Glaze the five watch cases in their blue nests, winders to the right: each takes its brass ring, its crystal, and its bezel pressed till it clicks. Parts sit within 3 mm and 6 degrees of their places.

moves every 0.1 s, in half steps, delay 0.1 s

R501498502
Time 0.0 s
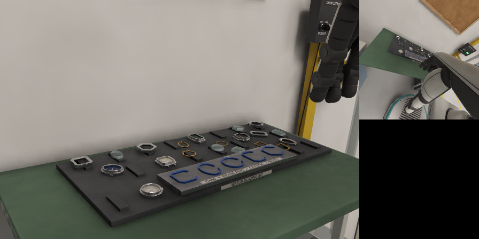C518 R552523344500600500472500596136t521485675i530648677m506649678r482650673l460647646e654439367

Ri499500500m500498500
Ri497500500m500473498r500485502l500497502
Ri494500500m501437479r501441491l502469509
Ri493500499m502422446r502416458l509424494
Rm503444439r503429424l511413455
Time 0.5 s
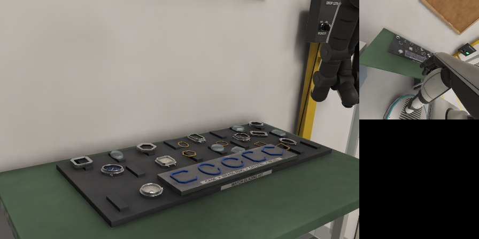C518 R552523344500600500472500596119t521485675i525648677m506601667r483609671l461627653e654439367

Rm502476456r501467433l506445432
Rm501495483r501494464l502484451
Rm500498491l501501481
Ri499501500m500500493r501500498l501501494
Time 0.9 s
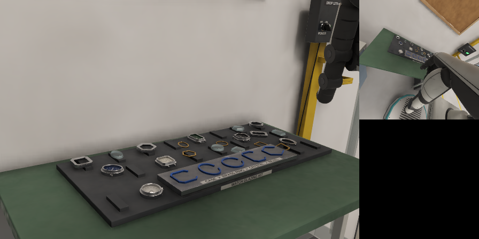C518 R552523344500600500472500596097t521484675i522643678m509562612r485557595l469554590e654439367

R500500509t500506501i499496500l501501495
R493500517500498500500t500511501i500490500l500501496
R484498534500496500500t500513501i500488500
R474498553500494500500t500513500i500489500
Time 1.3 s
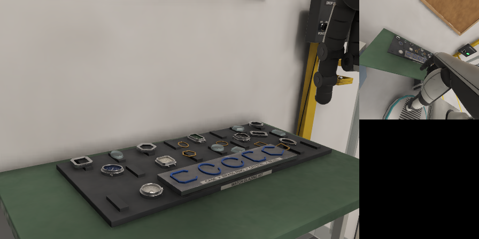C518 R551523347500600500471500596084t522493676i521635678m509562605r486557594l470555585e654439367

R468498567498494501500t500513500i500488500
R465498571499494503500t500513500i500488500
R463498572501492502500t500513500i500489500
R463498572501492502500t500512500i500488495
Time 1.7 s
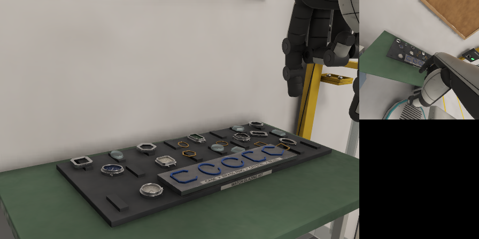C518 R544523360500600499467501594061t522509677i521620678m509562605r486557594l469555585e655439369

R462498573501494502500t500510499i500488489
R463498574502494504500t500509494i501488482
R463498574502492504500t500510486i502489483
R463498572501492502500t501509484i502491490
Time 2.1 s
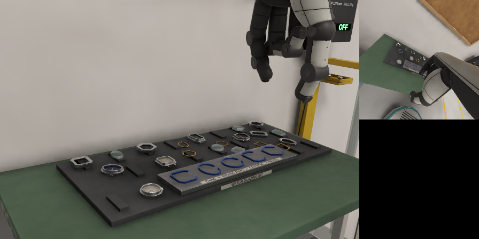C518 R535523376501600499461501592038t522523673i522603663m509562605r486557594l470555585e653439370

R463498572501494502500t500503491i501497496
R463500572502494504500t501505491i500497500
R463498572504494503500t501504494
R463498572504492503500i500498500
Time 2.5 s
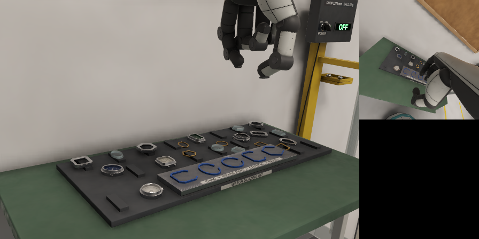C518 R527523391501600499456501590027t523531658i524597657m509562605r486557594l470555585e648440371

R462506573502492504500t500503498
R463518572501494502500t500503500
R462538570501494502500t500503500
R462560570502492504500
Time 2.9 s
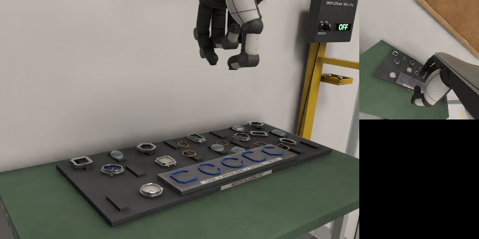C518 R518526407501600499452501587022t523535655i524596657m509562605r486557594l470555585e641441373

R462576573502492504500t501502500
R463580572502494504500
R462580570500494504500
R462580570500494504500
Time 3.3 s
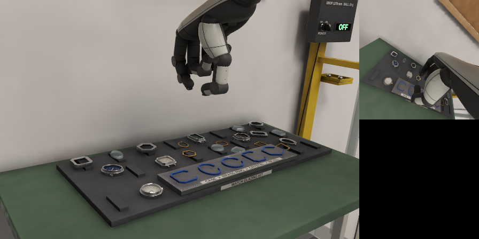C518 R509542422501600499447501584020t524537655i524596657m509562605r486557594l470555585e630445378

R462580570502494504500
R464580569502492504500
R466580564502494504500
R471580556502496504500
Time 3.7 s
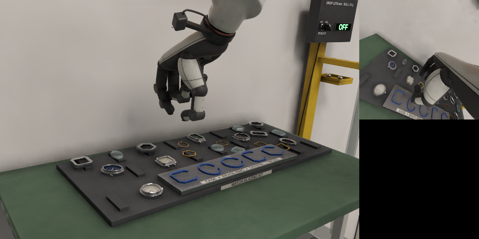C518 R501560438501600499442502581020t524537655i524596657m509562605r486557594l470555585e617452386

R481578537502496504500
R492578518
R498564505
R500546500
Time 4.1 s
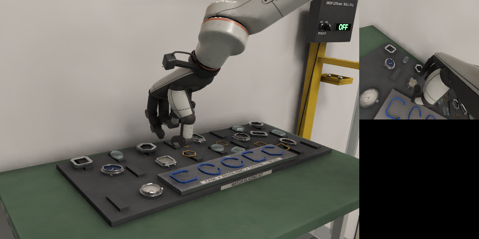C518 R497577445501600499440501580020t524537655i524596657m509562605r486557594l470555585e607461392

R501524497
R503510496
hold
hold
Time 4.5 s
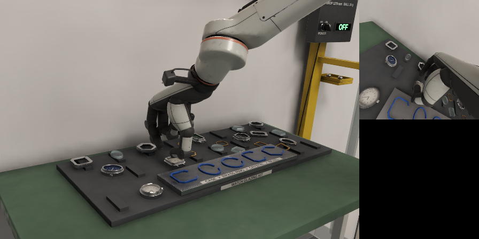C518 R497582445500600500440500580020t524537655i524596657m509562605r486557594l470555585e605463393

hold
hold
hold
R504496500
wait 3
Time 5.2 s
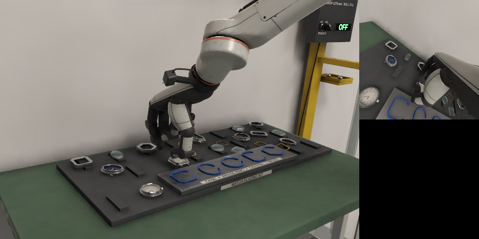C518 R497582445500600500440500580020t524537655i524596657m509562605r486557594l470555585e605463392

R502494499
R500490500501502502500
R493490504506512503500
R483496511510526506500
R468500521521544509500
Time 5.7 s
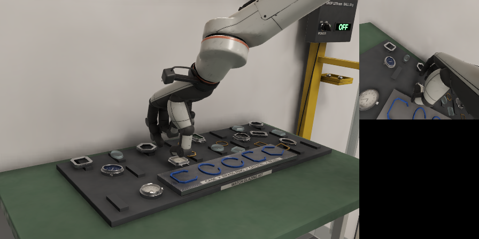C518 R496581445499600501443498582020t524537655i524596657m509562605r486557594l470555585e605463392

R454500529529558512500
R457498525528552510500
R471500518522538507500
R487498509513520502500
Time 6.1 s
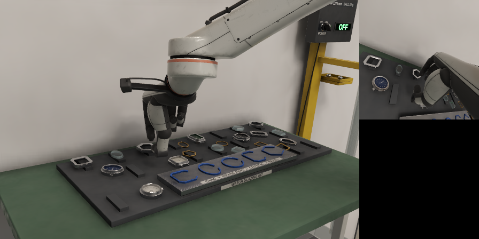C518 R488581451495598518476481595020t524537655i524596657m509562605r486557594l470555585e593474389

hold
R502498499503502501500
hold
hold
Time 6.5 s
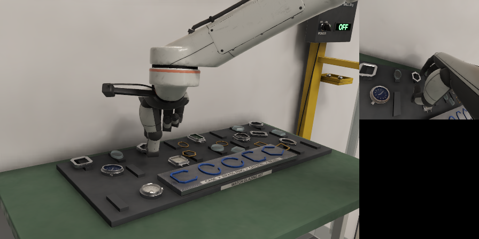C518 R486581453496597524486476596020t524537655i524596657m509562605r486557594l470555585e590479388

R504496482497498499500t500498500i500501500
R506496456493496499500
R510496420487492498500i500501500
R513498389482488496500
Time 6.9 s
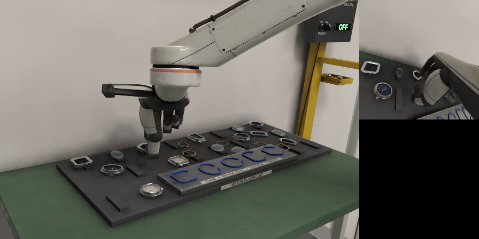C518 R486581449495598522484478596022t524536655i524597657m509562605r486557594l470555585e591477386

R515496372479488495500
R515496372479488495500
R513498389479488495500
R511500415484492495500
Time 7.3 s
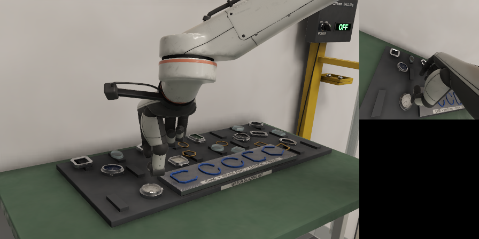C518 R489581422497600508476491597023t524536655i524597657m509562605r486557594l470555585e595469378

R508504451489496497500
R503506480
R502504499
hold
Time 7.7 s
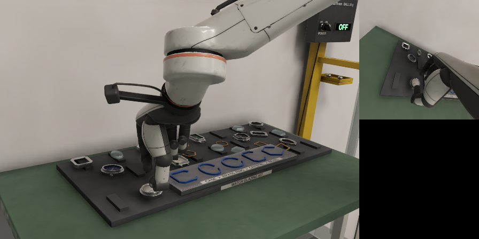C518 R490582410499600501472498596023t524535655i524597657m509562605r486557594l470555585e597468375

R503498501
hold
R502500499
R502508499
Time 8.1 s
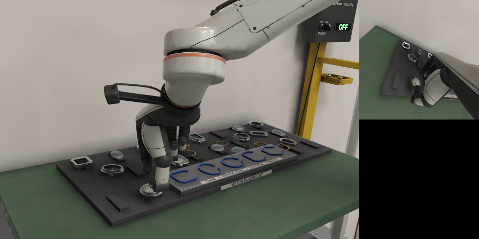C518 R490582410499600501472499596023t524535655i524597657m509562605r486557594l470555585e597468375

R502516499
R502518499
R502516499
R503512501
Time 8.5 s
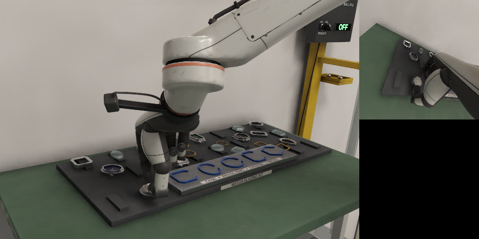C518 R490585410499600500472499596023t524535655i524597657m509562605r486557594l470555585e596469375

R503506501
hold
R502498499
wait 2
Rt500506500i500495500
hold
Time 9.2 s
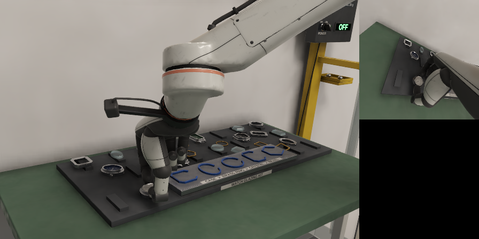C518 R490587410499600500472499596023t524535655i524597657m509562605r486557594l470555585e595470375

Ri500495500
Ri501494500
Rt500500499i501496499r500500499
Rt501506497i502491496m500500497r500501496l501501497
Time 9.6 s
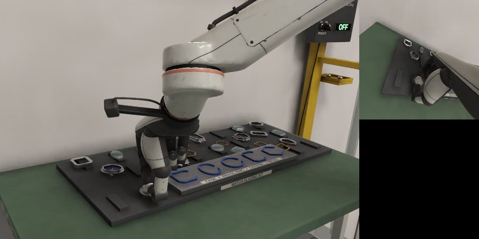C518 R490587410499600501472499596016t524540655i524593657m509562605r486557594l470555585e595470375

Rt501505497i501495497m500500495r500500496l501500496
Rt501508497i501492497r500500496l501501496
Rt501509497m500500496r500500496l500500496
Rt501510497i501491497m500500496l500501497
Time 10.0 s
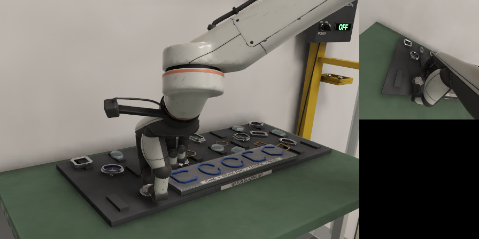C518 R490587410499600501472499596016t524539655i525591657m509562600r486557590l470556581e595470375

Rr500501497l500501497
R503492501t501511496i501490496m500501497r500501498
R504480503
R515466510t502512495i502489495m500501498r500502498l501500498
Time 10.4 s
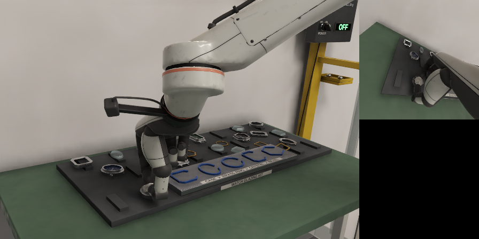C518 R490586410499600501471499596016t524539655i524591657m509562596r486558586l469557578e595469375

R533458523t502511496i502490496m500500497r500501497l500501497
R557464542t502509497i502492497m500500496r500501496
R580480561t501510496i501491496m500500496r499501496l500501497
R598494573t502512496i502489495m500501497l500501498
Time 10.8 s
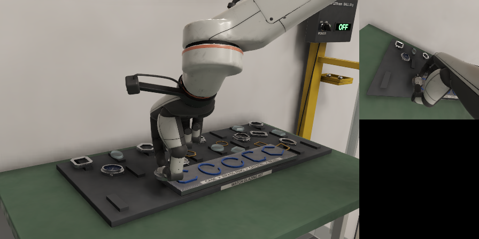C518 R499579416499600501471499596016t524540655i525592657m509563592r486559582l469558575e602463377

R602498577t502514495i502487494r499502498
R602498577t502515494i503485493m500501498
R602498577t502516494
R591500569501502497500t502517493i503484493m501500500
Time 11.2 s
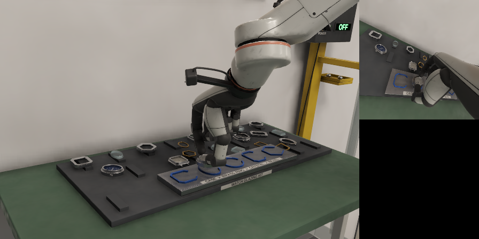C518 R520579434498600500471499596017t524540655i525591657m509564589r485561580l469559573e615453383

R574502554t502518493i502483492
R547504534i503483492m500500501
R522506516t503519492i503482491
R506504503
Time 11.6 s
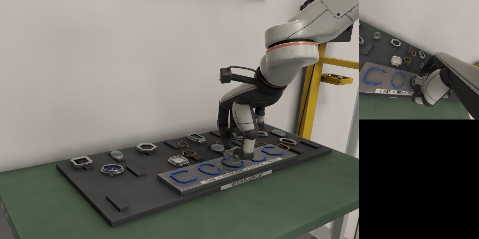C518 R534580444499600500472500596017t524540655i525591657m509564590r485561580l469559573e624449386

Rt503518493i503483493m500500499r500501499l501500499
R502498499t502513495i502488495m500500498r500501498
Rt502510496i501491496
hold
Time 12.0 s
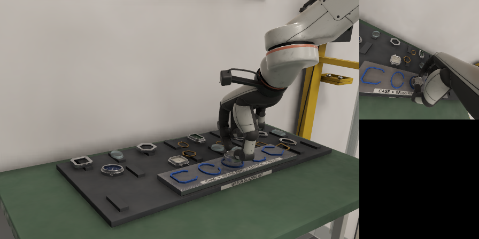C518 R534580444500600501472499596017t524540655i525591657m509564589r486561579l469559572e623449387

R502496499
R502492499m500500501
R503490501
R503492501
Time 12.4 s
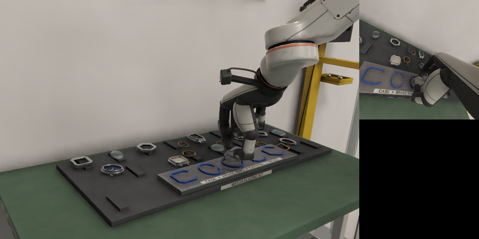C518 R534580444500600501472499596017t525540655i524591657m509564588r486561579l469559572e624449386

R505496502
R505500502
R505502502
R504504500
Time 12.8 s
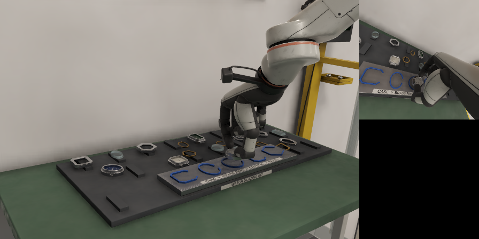C518 R535579445500600501472499596017t525540655i524591657m509564589r486561579l469559572e624449386

R504502500
hold
hold
hold
R502504499
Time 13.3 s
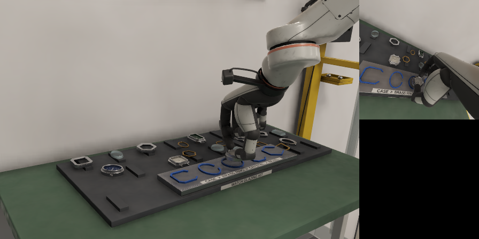C518 R535580445500600501472499596017t525540655i524591657m509564589r486561579l469559572e624449387

R500510500
R500512500
R503510501
R504510500
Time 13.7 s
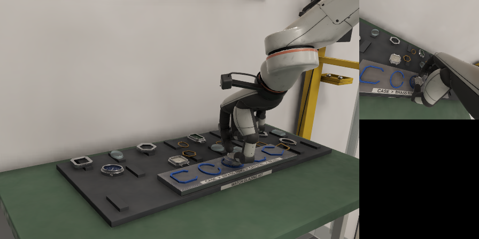C518 R535582445500600501472499596017t525540655i524591657m509564589r486561579l469559572e623449387

R504512500t501511496i502490496r500500501
Rt501513495i502489495
R504506498t501515494i502487495
R504504498t501517494i502486495
Rt502519493i503484494r500500499
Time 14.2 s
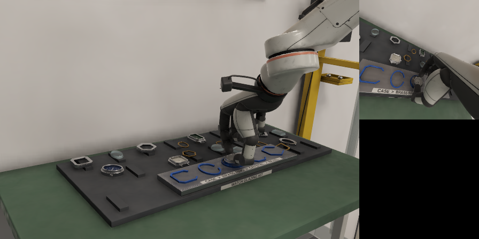C518 R535583445499600501472499596017t525539655i525591656m509564589r486561580l469559572e622450387

Rt502520492i503483492
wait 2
R504496500
R504490498
Rt502519492i503484493
R499496498t502514495i502488496m500500499r499501499l500501500
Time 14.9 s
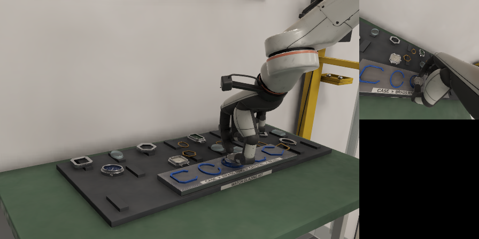C518 R535583445500600501472499596017t524539655i524591657m509564589r486561579l469559572e623450387

R500502500t501510496i501492497
R502506499t502510496
R502508499
R502508499l501499500
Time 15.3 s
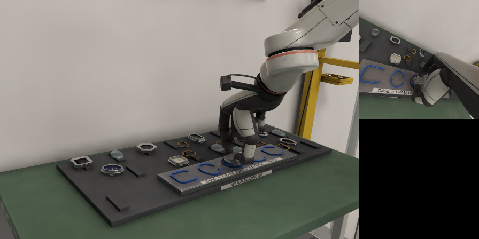C518 R535583445500600501472499596017t524540655i524591657m509564588r485562579l468560572e622450387

Rt502512496i502490496m500500501
R502504499t502514495i502488495
Rt502516494i503486494
Rt502517493i503485493
Rt502519493i503483493
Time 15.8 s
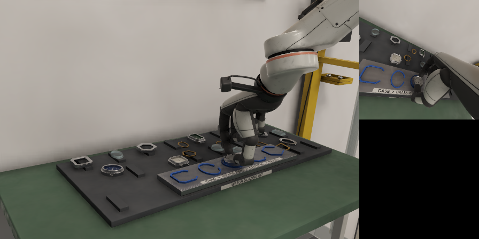C518 R534583445499600501472499596017t524539655i525591657m509564589r485562579l469559571e622450387

Rt503520492i503482492
R504502498500500500500
R504496498500502500500
R502490499500504500500
R500490500t502518493i502483493
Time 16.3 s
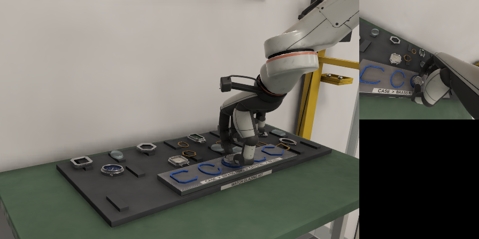C518 R534583445499600501473499596016t524540655i525591657m509564589r485562579l469559571e622450387

Rt502513495i502488495m500500499
R502502499t502509496i501491496
R502506499
R502508499
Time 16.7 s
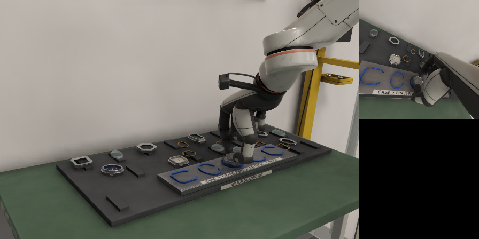C518 R534582445499600501474499597016t525540655i525591658m509564588r485562579l469559571e622450387

R502508499
R502504499t501511496m500500501
Rt501513495i502490496
R502500499t501515494i502488495
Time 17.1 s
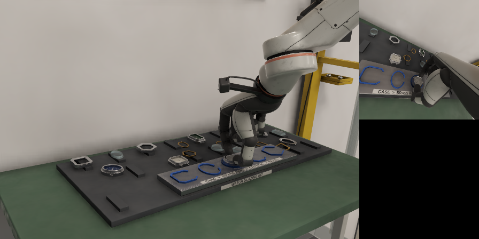C518 R534584445499600501474499597017t525539655i525591656m509564588r485562579l469559571e621450387

Rt501517494i502486495
Rt502519493i503485494
Rt502521492i503483493
R502502499t502516494i502487495
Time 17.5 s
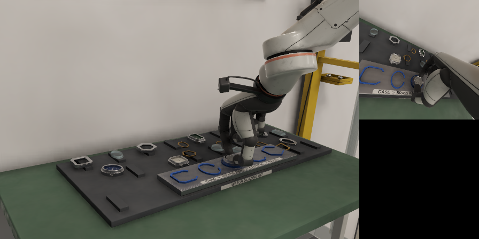C518 R534584445499600501474499597017t524539655i524591657m509564589r485562579l469559571e621450387

Rt501505498i501495498
Rt500499500i500501500l500500501
Rt500498500l500500501
Rt500497500i500503500l501500500
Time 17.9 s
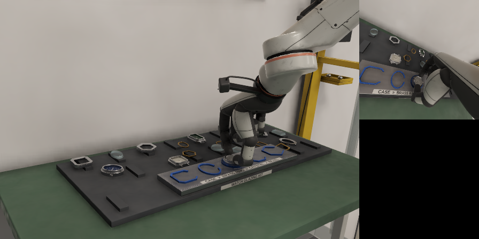C518 R534584445499600501474499597017t525539655i525591656m509564589r485562579l468559572e621450387

Rt499497500i499503500l501500500
Rt499495500i499507500m500499503r500499502l501499501
Rt499497500i499505500m500499508l500500504
Rt500499500m500497511r500497508l501498505
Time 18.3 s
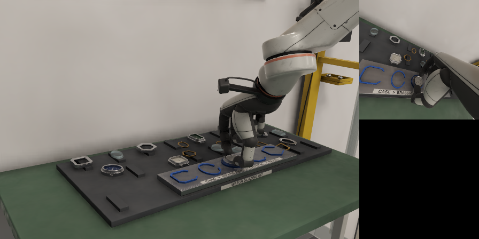C518 R534584445499600501474499597022t524536655i524595656m509564590r485561579l468559572e621450387

Rm500498510r500498505l502497509
Rm500500508r500497509
Rm500501505r500499507l500500504
Rt500501499r500499507l500500503
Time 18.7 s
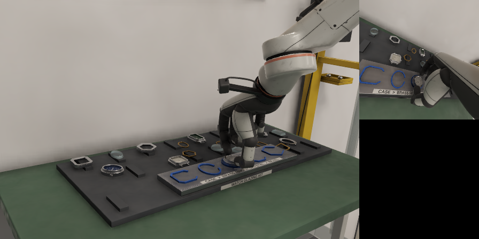C518 R534584445499600501474499597024t524534655i524598656m509561602r485558587l470556581e621450387

Rr500500503
Rm500500501r500500502
R502496499t500503500i500497500l501500501
R502490499t500502500i500498499
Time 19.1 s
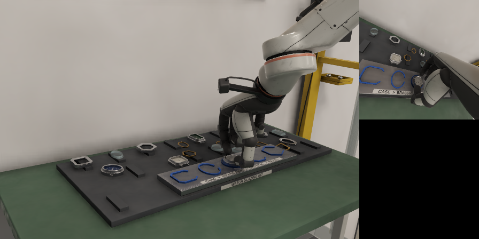C518 R534584445499600501474499597023t524535654i524598656m509562605r486557594l469556584e621450387

R497484499t500508498i501492497m500500497r500500497l501500498
R479486495500504500500t500500499i500499500m499500500r501500500l501500501
R453492489500506500500t500505499i501494499m500500498r500500498l501500499
R421496483500508500500t500498502i499501502m500500502r500500502l500500502
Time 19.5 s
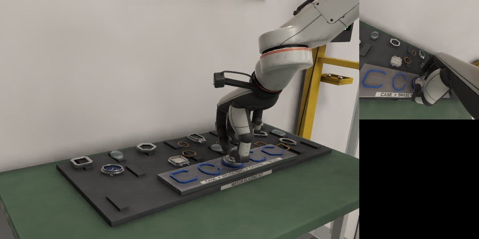C518 R531582444499600501476499597016t524540653i524594655m509562604r486557593l470556584e621450387

R393498478500510500500t500501500i500497499m501500500r499500500l500499500
R378498475500512500500t500498501i499502501m500500502r500500501l500500501
R375498474500512500500
R380498475499512503500
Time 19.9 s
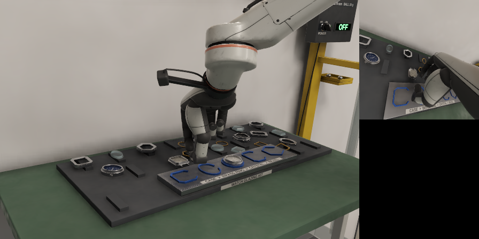C518 R507581439500600500484500599016t524540654i524593656m509562605r486557593l470555584e606460387

R392498476499512503500i500501500
R406496480501508502500
R416496483501506502500
R425496488500506504500
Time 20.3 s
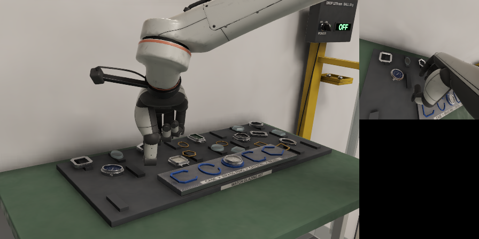C518 R485582434501600500492500600018t524539655i524594656m509562606r486557594l470556584e590478385

R433496488500506504500
R441498486501506502500
R453500489501504502500
R472502494
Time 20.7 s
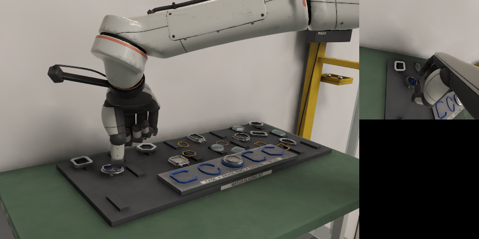C518 R471582431500600500497500600018t524539655i524594656m509562606r486557594l470556584e580497384

hold
R501500502
hold
hold
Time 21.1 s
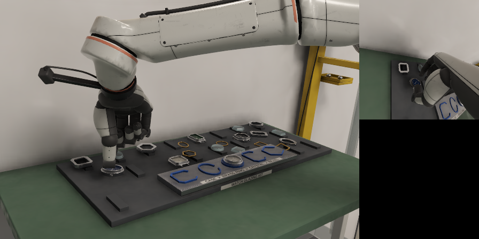C518 R469582431500600500497500600018t524539655i524594656m509562606r486557594l470556584e577504384

hold
R504506498
R504514498
R504518498
R502516499
